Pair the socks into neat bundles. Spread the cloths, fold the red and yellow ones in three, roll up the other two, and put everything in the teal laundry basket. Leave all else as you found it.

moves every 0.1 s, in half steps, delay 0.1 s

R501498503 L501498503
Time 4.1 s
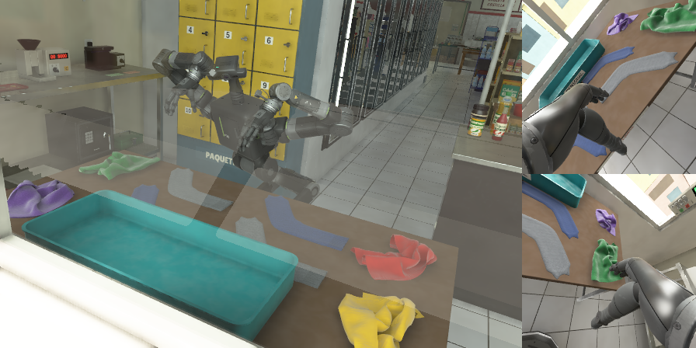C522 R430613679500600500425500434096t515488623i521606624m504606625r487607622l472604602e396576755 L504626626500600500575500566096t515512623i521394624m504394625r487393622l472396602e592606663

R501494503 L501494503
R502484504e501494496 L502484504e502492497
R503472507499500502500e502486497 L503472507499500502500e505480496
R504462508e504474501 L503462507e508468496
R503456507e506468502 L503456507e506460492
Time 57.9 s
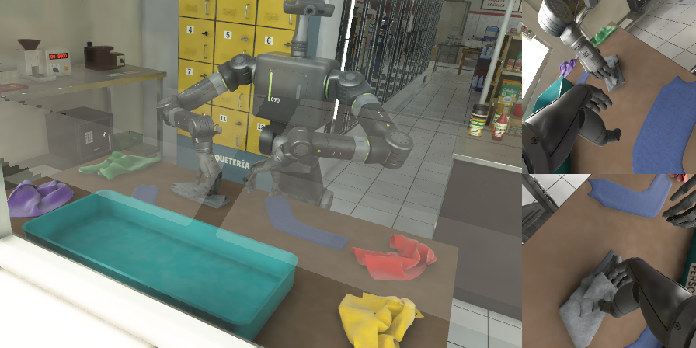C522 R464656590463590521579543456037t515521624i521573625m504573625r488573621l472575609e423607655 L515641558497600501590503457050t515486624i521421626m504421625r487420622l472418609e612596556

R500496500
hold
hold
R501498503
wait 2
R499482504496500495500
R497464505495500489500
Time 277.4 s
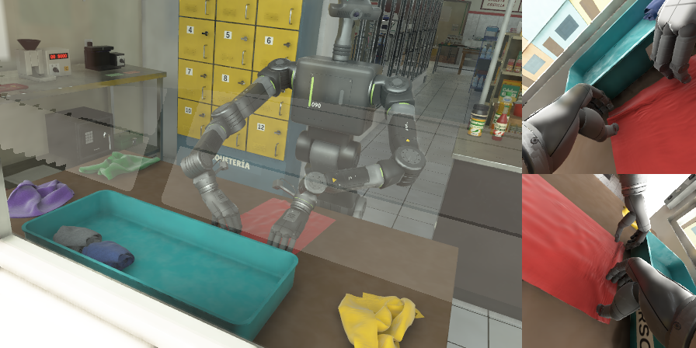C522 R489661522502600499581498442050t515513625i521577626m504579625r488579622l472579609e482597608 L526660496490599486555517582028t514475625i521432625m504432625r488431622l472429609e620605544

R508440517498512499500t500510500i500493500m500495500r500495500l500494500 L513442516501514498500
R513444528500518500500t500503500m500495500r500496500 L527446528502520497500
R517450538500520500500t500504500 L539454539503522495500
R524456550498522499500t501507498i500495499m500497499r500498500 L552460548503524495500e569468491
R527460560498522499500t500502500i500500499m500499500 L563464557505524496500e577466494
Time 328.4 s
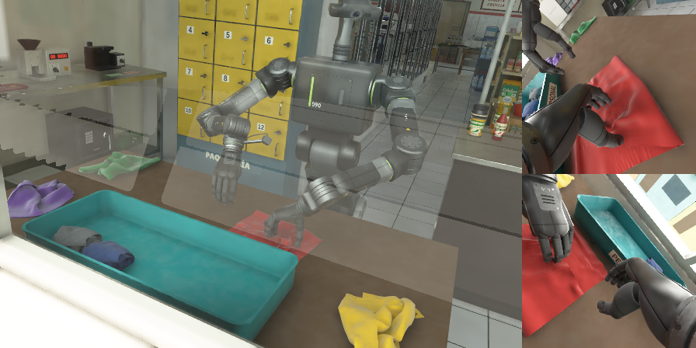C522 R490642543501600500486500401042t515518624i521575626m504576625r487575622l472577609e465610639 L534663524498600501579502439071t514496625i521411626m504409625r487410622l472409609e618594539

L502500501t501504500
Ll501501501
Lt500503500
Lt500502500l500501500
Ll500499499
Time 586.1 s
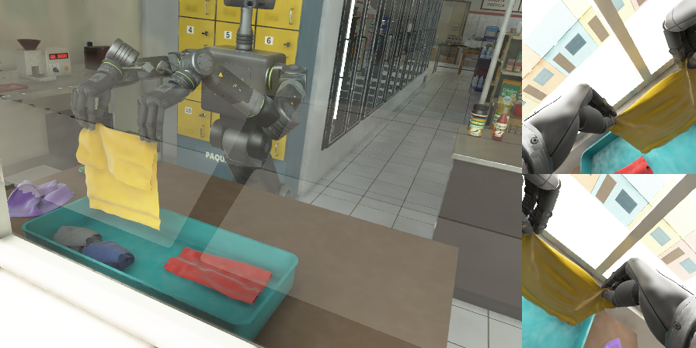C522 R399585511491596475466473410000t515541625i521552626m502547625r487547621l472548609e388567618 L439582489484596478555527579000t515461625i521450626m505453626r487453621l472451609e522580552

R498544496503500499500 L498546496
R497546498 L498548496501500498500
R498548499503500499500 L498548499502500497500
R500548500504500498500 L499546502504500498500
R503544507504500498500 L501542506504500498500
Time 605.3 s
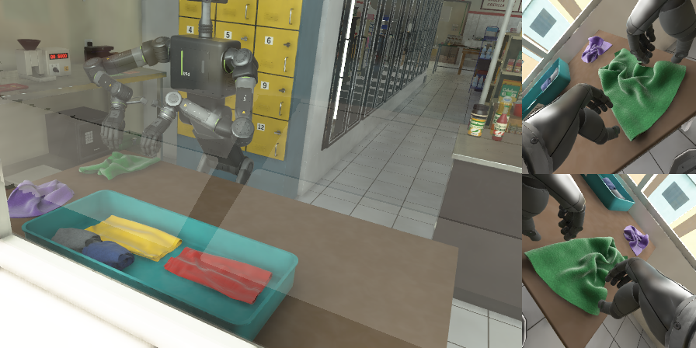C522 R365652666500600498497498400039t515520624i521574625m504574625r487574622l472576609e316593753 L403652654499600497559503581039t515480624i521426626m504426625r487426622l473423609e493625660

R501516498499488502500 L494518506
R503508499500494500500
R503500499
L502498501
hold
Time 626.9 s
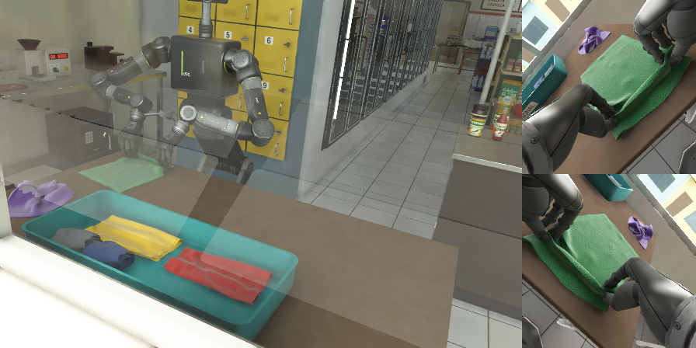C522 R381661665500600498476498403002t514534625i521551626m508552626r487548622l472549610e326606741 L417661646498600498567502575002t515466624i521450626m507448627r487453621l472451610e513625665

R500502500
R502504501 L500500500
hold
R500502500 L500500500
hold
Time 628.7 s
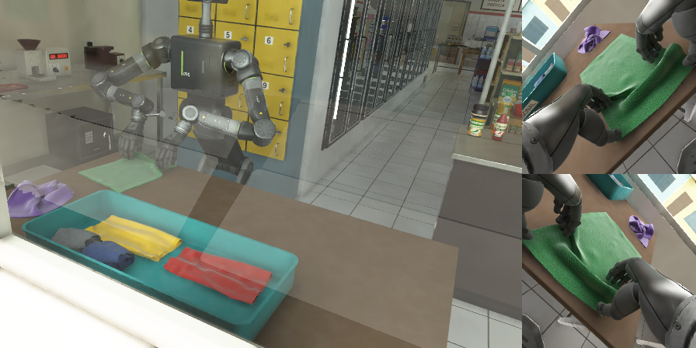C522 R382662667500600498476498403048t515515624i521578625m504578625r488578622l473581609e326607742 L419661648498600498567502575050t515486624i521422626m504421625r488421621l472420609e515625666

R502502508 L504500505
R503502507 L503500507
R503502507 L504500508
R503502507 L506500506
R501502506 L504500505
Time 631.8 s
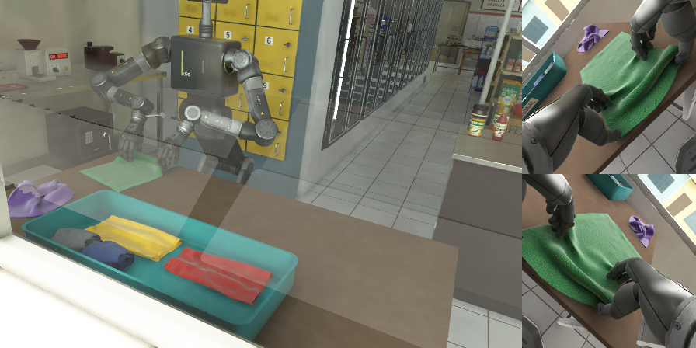C522 R382663666500600497477497403058t515513625i521583626m505589625r488585622l473586610e327608742 L421662651498600498567502575048t514485624i521422626m504422625r488421621l472419609e517625667

Rm500497500r500496500l500496500 Lm500499501
Rr500497500
Ri500499500m499498500 Lt501499500
Rr500498500l500499500
R500488500l500499500 L500488500
R498466499i500499500m500499500 L499468497
R498446496500500500500r500499500l500499500 L496452492
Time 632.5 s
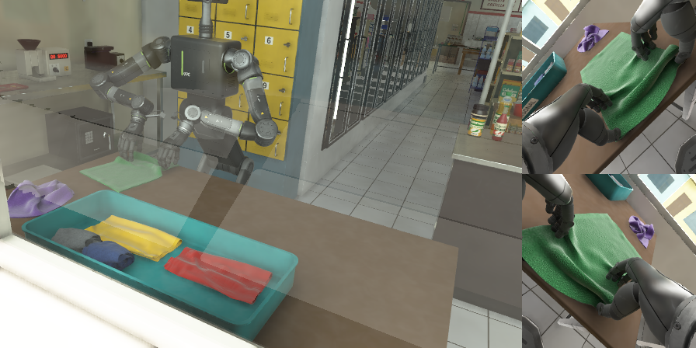C522 R382662666500600497477497403055t515514624i521581626m504585625r488578622l473580609e327608742 L421661651498600499567502575048t515485624i521422626m504421626r488421621l472419609e517625667

R496440492t500496500i500503500r500507500l500504500 L491444484m500501499
R488446482t500490500i500509500m500505500r500512500l501509500 L482450469
R478462468t500485500i500514500m500511500r500516500l500512498e492472483 L473464450
R468476454i500511500r500512499l500509498e493472481 L462478431
R460484441m500506500l500507497 L453484415
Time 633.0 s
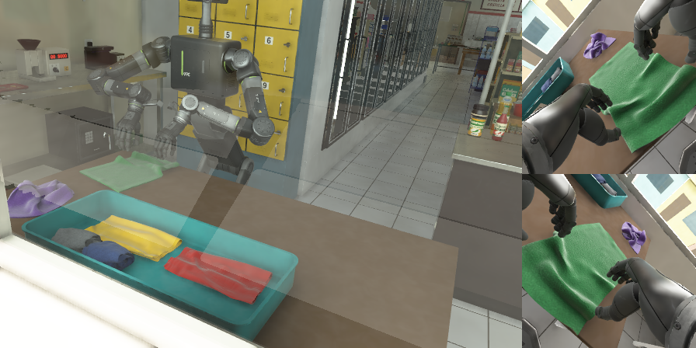C522 R379649662500600497476497403070t515504625i521590626m504590625r488589622l473590609e324602739 L418649644498600499567502575047t515484624i521422626m504422625r488421621l472419609e512622661

R456488434r500503500 L449486408
R452490431t500499500 L450490406497500501500
R454494433500504500500l499503499 L451494409
R456500436500514500500 L455502416e452478475
R460510437499522502500 L458512423499502502500
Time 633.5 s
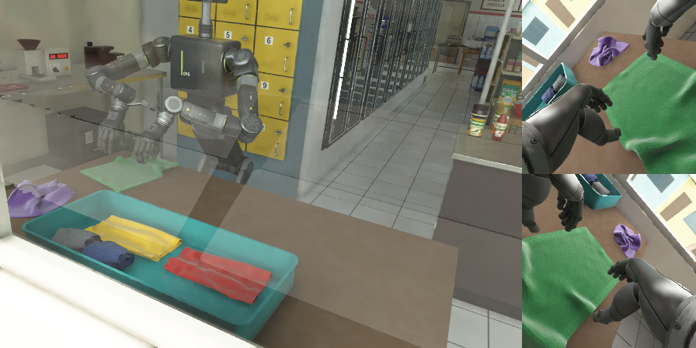C522 R368647646500600498476498403083t515498624i521595626m504595625r488597622l473594607e325598733 L405647621499600498567502575047t515484624i521422626m504422625r488421621l472419609e498618653

R462524438499526502500e528506459 L461524425499504502500
R464532442499526502500e531508458 L464532432
R465534448499524502500 L468536440497502501500
R471532457499520502500 L474534453497502501500
R480526469499516502500 L482526466
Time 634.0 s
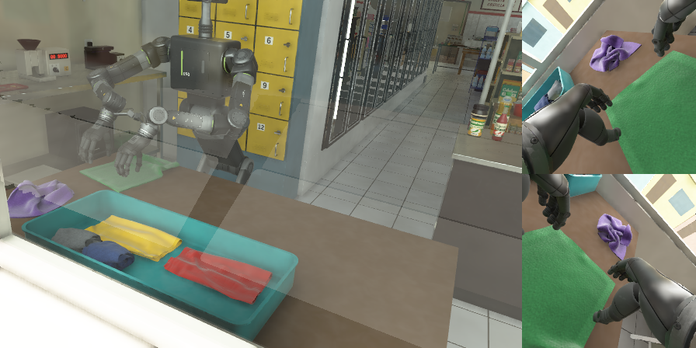C522 R357654629499600499456498410083t515498624i521595626m504595625r488597622l472597606e332599723 L394653602499600499568502573047t515484624i521422626m504422625r488421621l472419609e485613649

R489516481499510502500 L489516481499502502500
L497506493
L500500500
R501498503498500499500
hold
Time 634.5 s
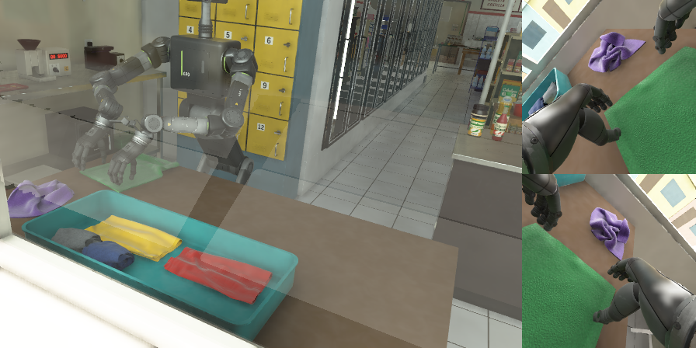C522 R354658624498600498449498414083t515498624i521595626m504595625r488597622l472597606e336601719 L391658596498600498569503572047t515484624i521422626m504422625r488421621l472419609e481613649

hold
Rt500506500i500496500m500494500r500495500l500495502 L501500503i500501499r500504500l500504500
R501500503t500511500i500490500m500489500r500490500l500490503 L501500503t500491499i500506499m500502500
Rt500512500i500490500m500488500r500489500l500490502 L501500503t500498500i500503500r500501500l500502500
R501500503t500511500i500490500m500488500r500489500l500489501 L501500503t500494500i500503500r500501500l500501500
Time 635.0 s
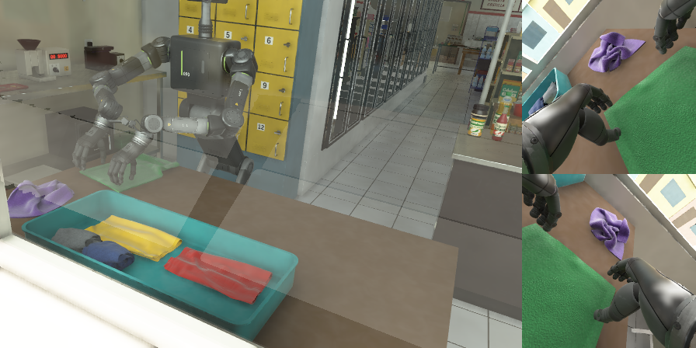C522 R354658624499600498449498414072t515503624i521591626m504590625r488592622l472591608e336601720 L391658596498600498569503572044t515482624i521424625m504423625r488424621l472423609e481613649

R500500500t500511500i500490500m500489500r500488500l500490500 L501502503t501484497i500509499m500505500r500501500
R500502500t500509500i500490500m500495500r500494500l500495500 L499502502t500499500i500501500m500500501
R502502501t500502500i500495500m500496500r500495500l500496500 L499502502t499505501i500497501m500501501
R501502503t500502500i500497500r500497500 L501500503
Rt500502500i500497500 L501500503i500498500
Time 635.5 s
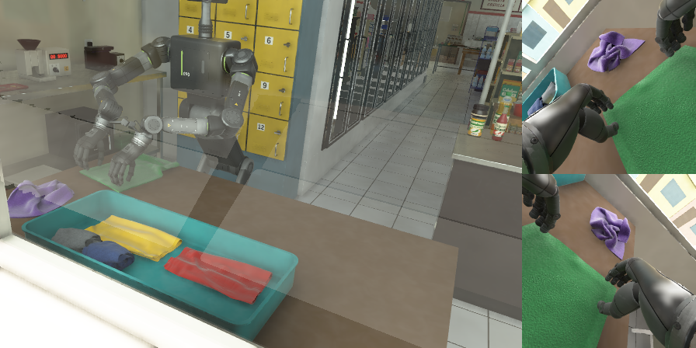C522 R354659624499600498449498414043t515518625i521576626m504576625r488578622l472578609e336601720 L391659596498600498569503572034t515476624i521428625m504425626r488425621l472423609e480613650

R499500502t500510498i500493498m500497499 L501502503t500502500
R499500502t500501500i500499500m500499500
R499502502t500499500i500502500 L501502503
hold
R502500501m500501500 L501502503
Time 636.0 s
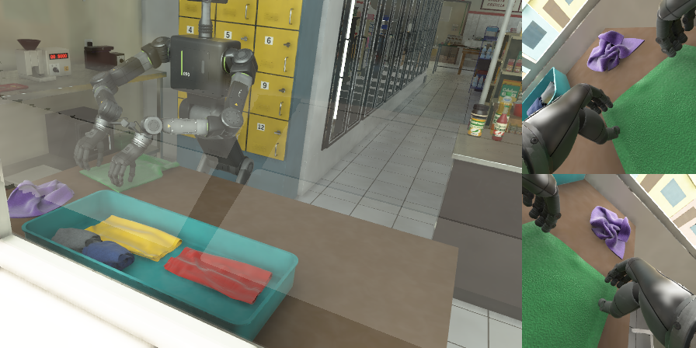C522 R354660625499600498449498414037t515521624i521573625m504573625r488575622l472577609e336602720 L391660597498600498569503572040t515481624i521426625m504426626r488425621l472423609e480614650

R502500501
R500502500 L499502504
R499502502
L499502502
hold
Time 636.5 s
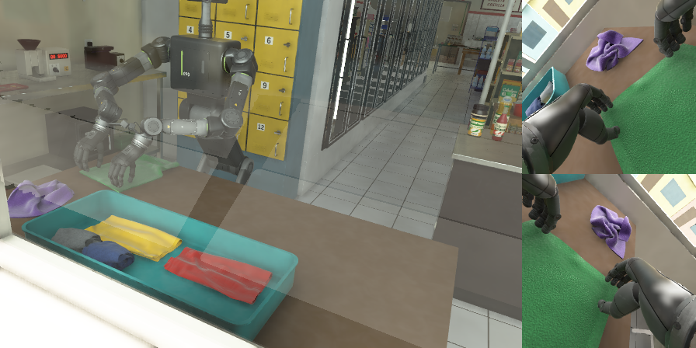C522 R354661624499600498449498414039t515520624i521574625m504574625r488575622l472577609e336602720 L391661597498600498569503572040t515481624i521426625m504426626r488425621l472423609e480614650

R502498501
hold
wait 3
R502496504
hold
hold
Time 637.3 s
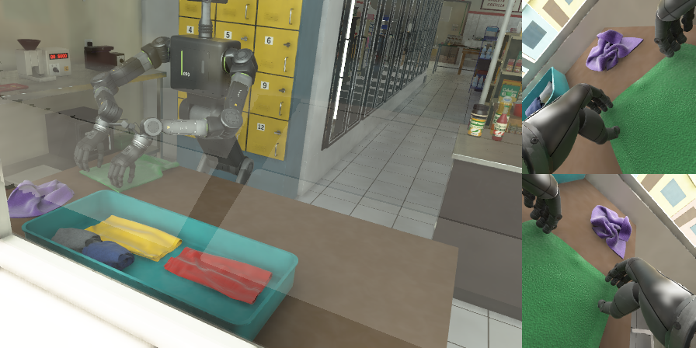C522 R354661625499600498449498414039t515520624i521574625m504574625r488575622l472577609e336602720 L391661597498600498569503572040t515481624i521426625m504426626r488425621l472423609e480614650

hold
R499500502 L501500503
R500506500 L501504503
R502510501 L501508503
R502510501 L502510501
R499510502 L503510502
R502498501 L502498501
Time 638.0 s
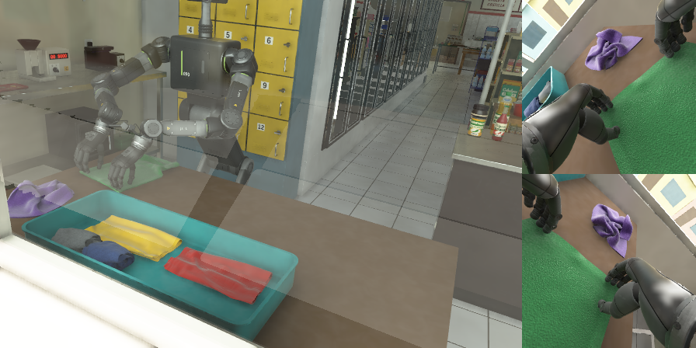C522 R354662625499600498449498414039t515520624i521574625m504574625r488575622l472577609e337603720 L390662597498600498569503572040t515481624i521426625m504426626r488425621l472423609e479614651

hold
Lm500500499
R499498502
Lt501500500
hold
hold
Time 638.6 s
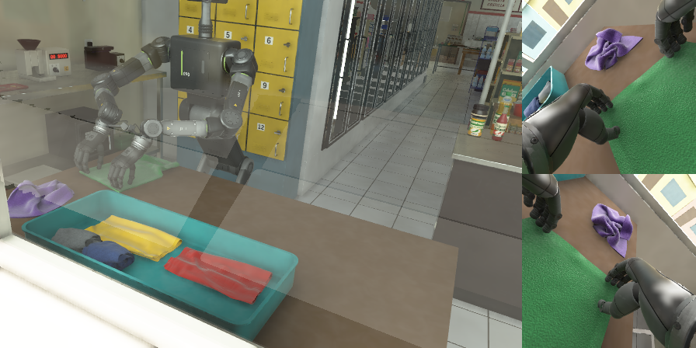C522 R354662625499600498449498414039t515520624i521574625m504574625r488575622l472577609e337603720 L391662597498600498569503572040t515481624i521426625m504426625r488425621l472423609e479614651

R501500503
R501502503 L502502504
R502504501 Lt501499500
R502506501 L502502501
R502506501 L502504501
Lt500501500
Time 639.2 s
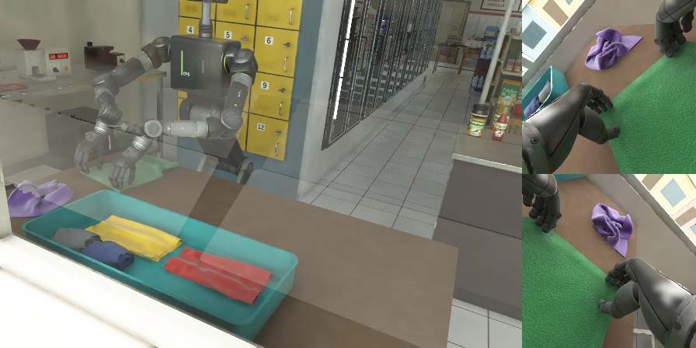C522 R354663625499600498449498414039t515520624i521574625m504574625r488575622l472577609e337603720 L391662597498600498569503572039t515480624i521426625m504426625r488425621l472423609e479614651

hold
R501506503 Lm500500501
hold
R501506503t500500501m501500500
Rr500499500 Lm500501500l500501500
Rt500504500i500495500m500495500r500494500l500495500 Lt500496501i500505500m500505500r500505500l500505500
Rt500505500 Lt500496500l500505500
Rt500506500i500495500r500494500l500495500 L500506500t500495500i500505500m500505500r500505500l500505500
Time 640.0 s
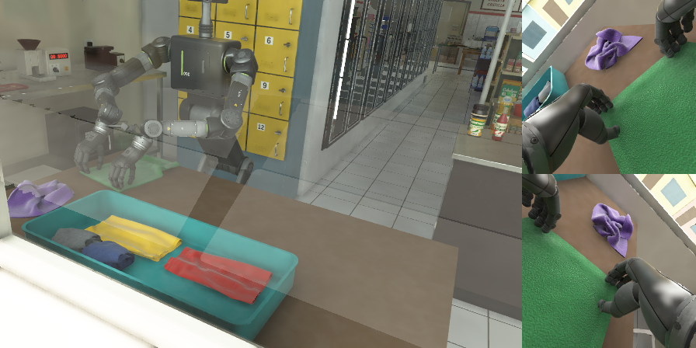C522 R354663624499600498449498414036t515520625i521572625m504572625r488572622l472574609e337603720 L391662597498600498569503572036t515479625i521428625m504429625r488428621l472426609e479614651

Ri500495500m500495500r500494500l500495500 L500506500t500495500i500505500m500505500r500505500l500505500
Rt500505500i500495500r500494500l500495500 Li500505500m500505500l500505500
R499506502t500506500i500495500m500495500r500494500l501495500 Lt500495500i500505500m500505500r500505500l500505500
Rt500506500i500495500m500495500r500494500l501494500 Lt501494500i500505500m500505500r500505500l500505500
Rt500507499i500495500m500495500r500494500l500494500 Lt501494500i500506500m500505500l500505500
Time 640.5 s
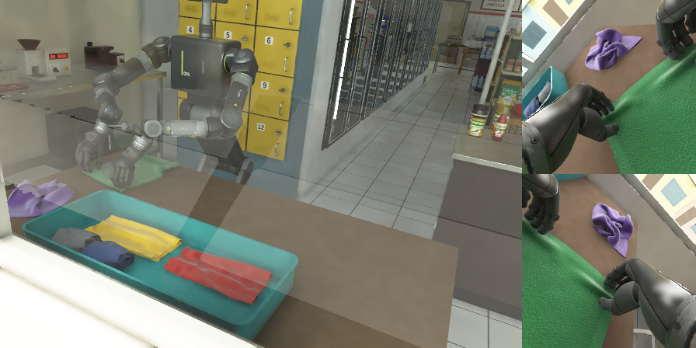C522 R354663625499600498449498414024t515526625i521564626m504565625r488562622l472566609e337603720 L391662597498600498569503572024t514474625i521436626m504437625r488435621l472434609e479614651

Rt500507499i500494500m500495500r500494500l500495500 Lt501494500i500506500m500505500r500505500l500505500
Ri500494500m500495500r500494500l500495500 Lt500494500i500506500m500505500r500505500l500505500
R501504503t500504500i500494500m500495500r500494499l500494500 Lt500494500i500506500m500505500r500505500l501505500
Rt500504500i500494499m500495500r500494499l500494500 L503504502t500493500i500507500m500505500r500505500l501505500
R501506503t500504500i500493499m500495500r500494500l500494500 Lt500492499i500507499m500506499r500505500l500505500
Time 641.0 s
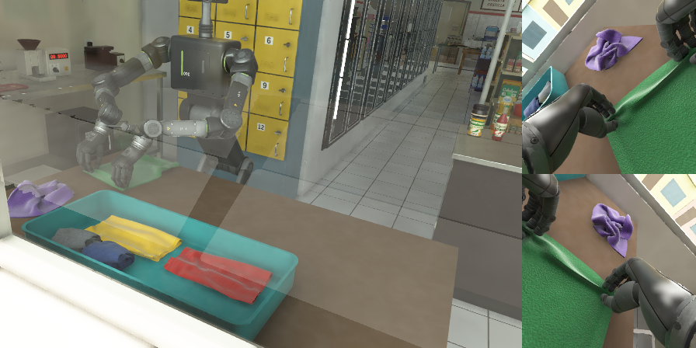C522 R354663624499600498449498414010t515532624i521557626m504558625r488554622l472558609e337603720 L390662597498600498569503572011t515469625i521442626m504443626r488442622l472441609e479614651

Rt500505500i500494500m500495500l500494500 Lt501491499i500509498m500506499r500505500l500505500
Rt500504500i500495500m500494500r500497500l500495500 Lt501491499m500506499r500505500l500505500
Rt500502499i500494498m500494499 L502506501t501496499i499503499m500506500r500505500l500505500
Rm500493499 Lt501492498i499504499m500502499r500505500
Rt501513497i499494498m500496498 Lt503477493i498512496m500506497
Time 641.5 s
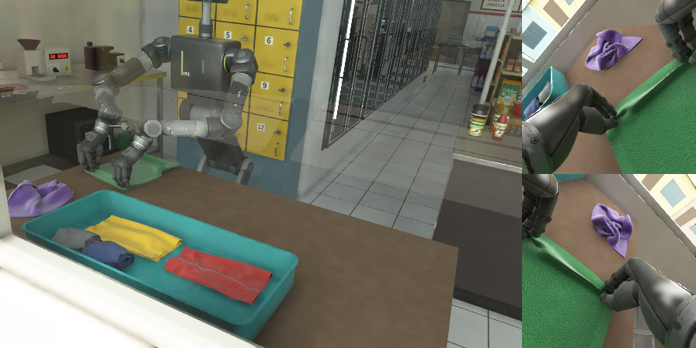C522 R354663624499600498449497414004t515532625i521549625m504552626r488547622l472549610e337603720 L390662597497600498569503572003t514466626i522448626m504449627r488450622l472450609e479614651

Rt502528490i498489495m501494496 Lt505464485i498519492m501508495
Rt504540482i498483491m501491494 Lt506458478i497523489m501511493
Rt504539480i499479490m501490494 Lm501512493
Rt505538481 L504506501
Lt506460479
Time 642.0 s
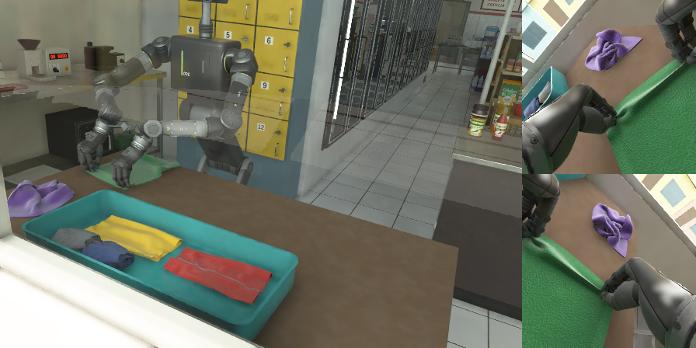C522 R354663624499600498449497414000t516536625i520550626m504551625r488547622l472549610e337603720 L390662597497600498569503572000t514462625i522448626m503448626r488453622l472451609e479614651

Rt504538481m501490495 Lm502512494
hold
Ri498478489 Lt506460479
R501506503 Lt506459479
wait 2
R502496504 L505498503i497524488
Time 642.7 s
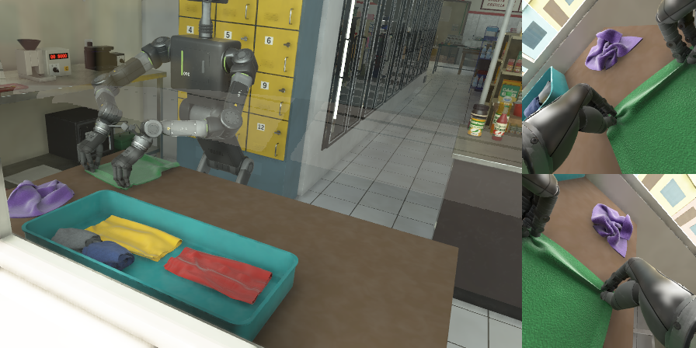C522 R354663624499600498449497414000t516536625i521550626m506551625r488547622l472549610e337603720 L390662597497600498569503572000t514462625i522448626m501449626r488453622l472451609e479614651

R505486503500496500500 L507488507498498499500
R507472504499494502500 L510474510498496499500
R508458506498494503500 L514460512497494501500i497525488
R511456505496494502500 L513456513499494502500
R509460504497494501500 L511462512499496502500
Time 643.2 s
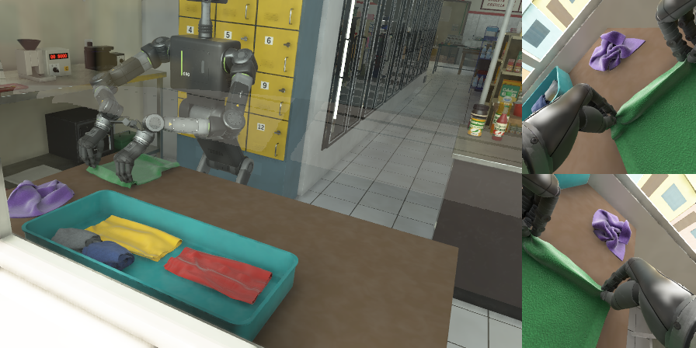C522 R355657625498600497452496412000t516537625i521550626m506551625r488547622l472549610e335602721 L393657599498600496567504574000t514461625i522447626m501450626r488453622l472451609e482615650

R507470504500494500500 L507472507
R503480502500496500500 L504480505500498500500
R502490501
L501494503
hold
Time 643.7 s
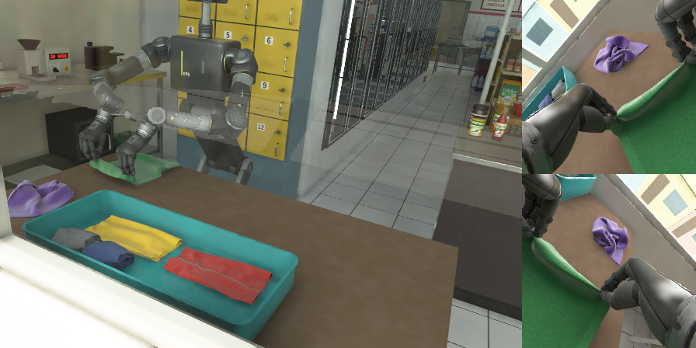C522 R356652625498600496455495411000t516537625i521550626m506551625r488547622l472549610e334600721 L394652600497600496565505576000t514461625i522447626m501450626r488453622l472451609e484614650

hold
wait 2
R504484508 L506484509
R510466514499498502500 L510466517499498502500
R516446523497496501500e481478507 L515446527
R519434530497496501500 L521434533499496502500
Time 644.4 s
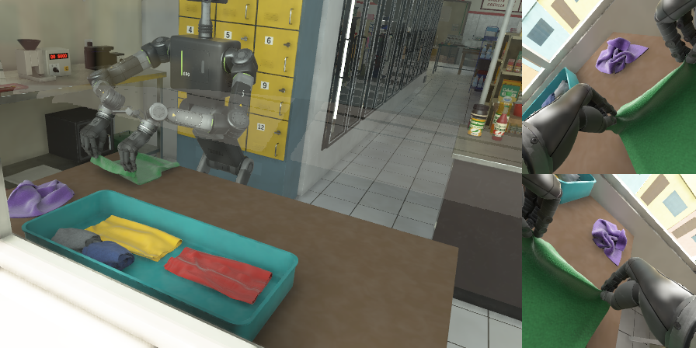C522 R357647627497600495456495410000t516537625i521550626m506551625r488547622l472549610e333599722 L395648602497600496565505576000t514461625i522447626m501450626r488453622l472451609e486614650

R519426532497496501500 L523426537497496501500
R522428532499496502500 L525428538
R524428533499494502500 L525428538499498502500
R524432536 L525430538499496502500e515482488
R524430536498496499500 L525430541499496502500e513480487
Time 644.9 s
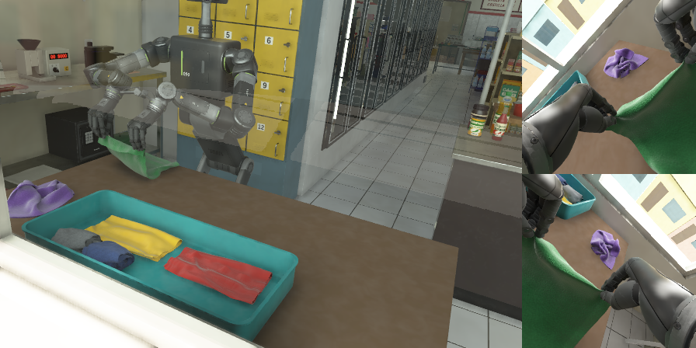C522 R363629635497600493460492409000t517537625i521551626m506551625r488547622l472549610e328593724 L401629611495600494562508578000t514460625i522447626m501450626r488453622l472451609e491612648

R524430536497494501500 L526430540500496500500
R524432536 L528432541500496500500
R525432538500496500500e491466496 L527432542
R527434538 L527434542
R527434538502498501500 L530432542
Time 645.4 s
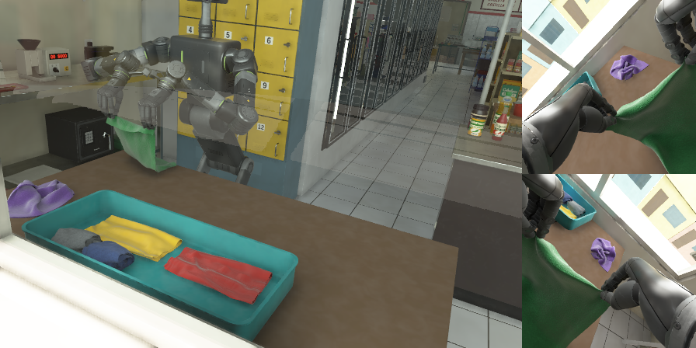C522 R369612644497600491463491408000t517537625i521551626m506550625r488547622l472549610e325586725 L408612622495600493560509580000t514460625i522447626m501450626r488453622l472451609e493607645

R529434539502498501500 L530434542e500466483
R530434542503498499500 L531434543501498498500e508448474
R530436542501498498500 L530436545e517432468
R531436543e499452487 L532436546e519426469
R533436544500498500500e497428491 L534436547e518422473
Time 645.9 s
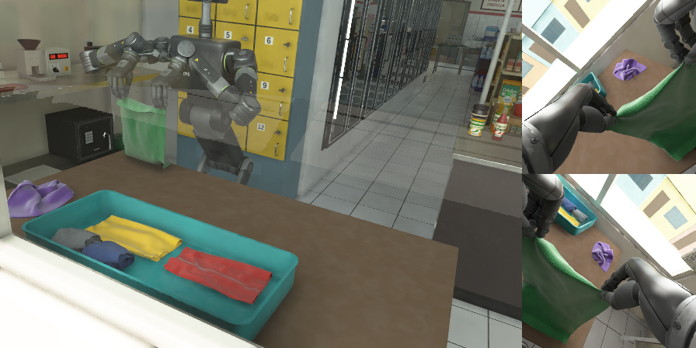C522 R376597653497600492464492407000t517537625i521551626m506550625r488547622l472549610e324578722 L415597632495600493559509580000t514460625i522447626m501450626r488453622l472451609e495596639

R533436544502498501500e496412495 L534436547e520420477
R530444542503498499500e497414501 L530444542503500499500e521422483
R526452537e500418507 L526450537e519424489
R520464528501498498500e500438507 L521462529e516442494
R514474519e502458504 L515474520501498498500e509458497
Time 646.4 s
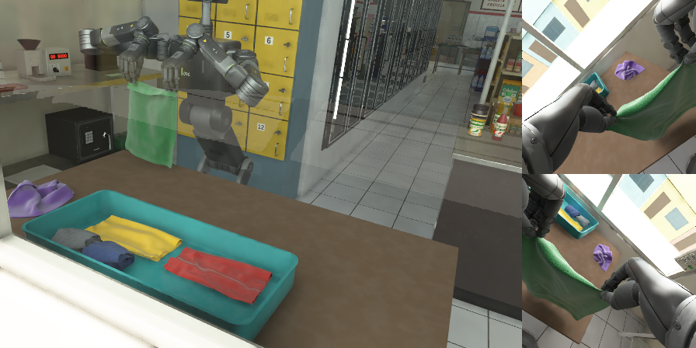C522 R384581664497600493465492406000t517537625i521551626m506550625r488547622l472549610e324557721 L424581643495600494559508580000t514460625i522447626m501450626r488453622l472451609e500576634

R507486512 L508488513
L502492504500500500500
hold
L499498502
R501498503
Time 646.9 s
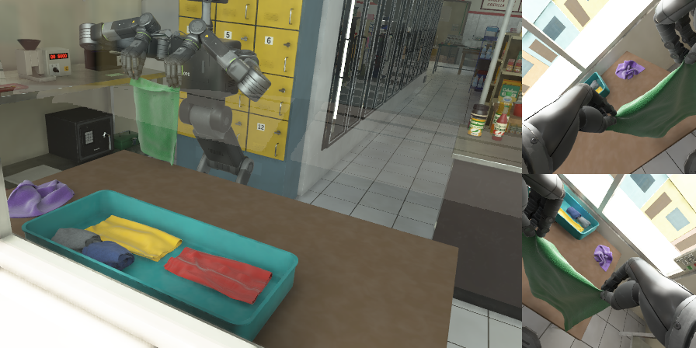C522 R386579666498600493466492406000t517537625i521551626m506550625r488547622l472549610e324552722 L425579645496600494558507581000t514460625i522447626m501450626r488453622l472451609e502571633

hold
hold
hold
hold
hold
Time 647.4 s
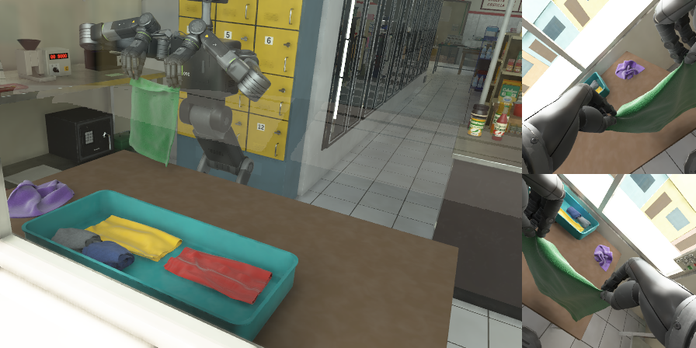C522 R386579666498600493466493406000t517537625i521551626m506550625r488547622l472549610e324552722 L425579645496600494558507581000t514460625i522447626m501450626r488453622l472451609e501571633

hold
hold
hold
hold
hold
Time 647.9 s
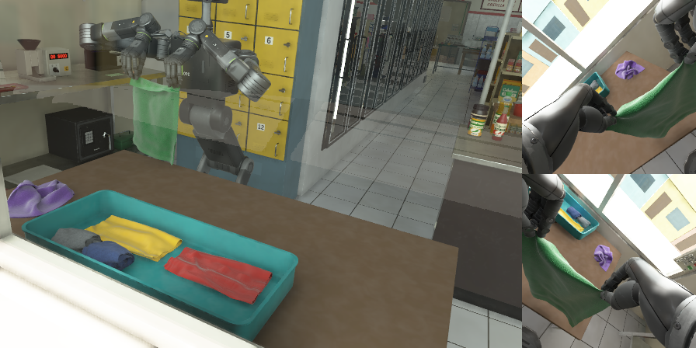C522 R386579666498600493466493406000t517537625i521551626m506550625r488547622l472549610e324552722 L425579645496600494558507581000t514460625i522447626m501450626r488453622l472451609e501571633

hold
hold
hold
hold
hold
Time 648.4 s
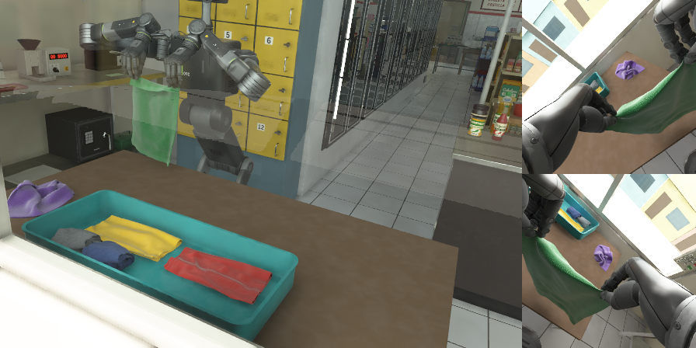C522 R386579666498600493466493406000t517537625i521551626m506550625r488547622l472549610e324552722 L425579645496600494558507581000t514460625i522447626m501450626r488453622l472451609e501571633

hold
hold
hold
hold
hold
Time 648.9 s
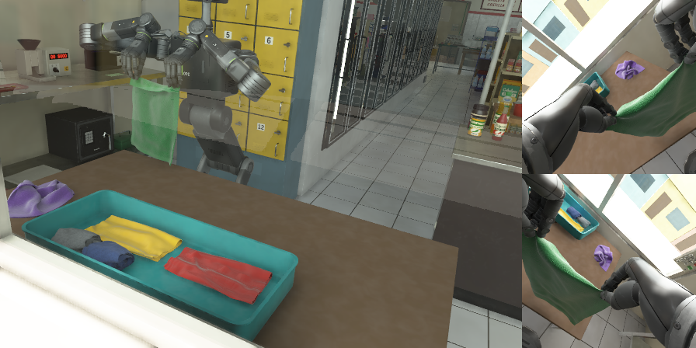C522 R386579666498600493466493406000t517537625i521551626m506550625r488547622l472549610e324552722 L425579645496600494558507581000t514460625i522447626m501450626r488453622l472451609e501571633

hold
hold
hold
hold
hold
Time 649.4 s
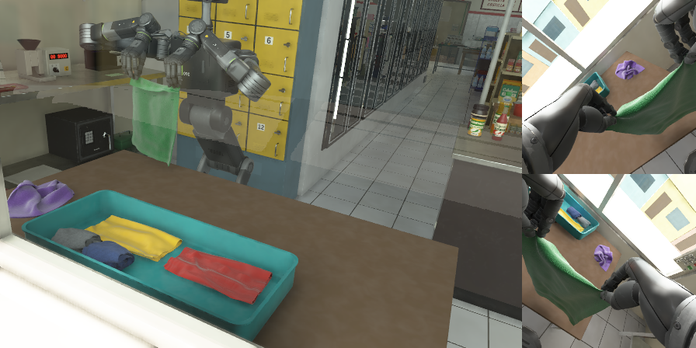C522 R386579666498600493466493406000t517537625i521551626m506550625r488547622l472549610e324552722 L425579645496600494558507581000t514460625i522447626m501450626r488453622l472451609e501571633

hold
hold
hold
hold
hold
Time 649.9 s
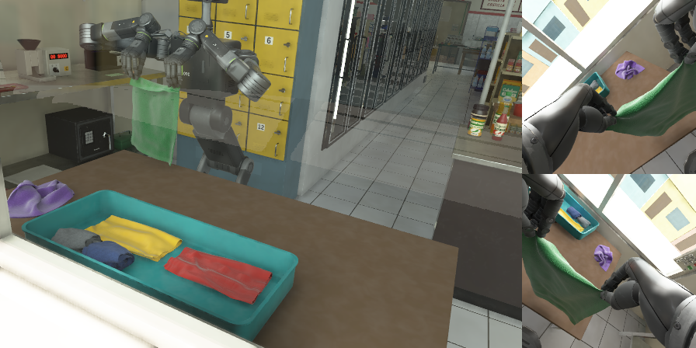C522 R386579666498600493466493406000t517537625i521551626m506550625r488547622l472549610e324552722 L425579645496600494558507581000t514460625i522447626m501450626r488453622l472451609e501571633

hold
hold
hold
hold
hold
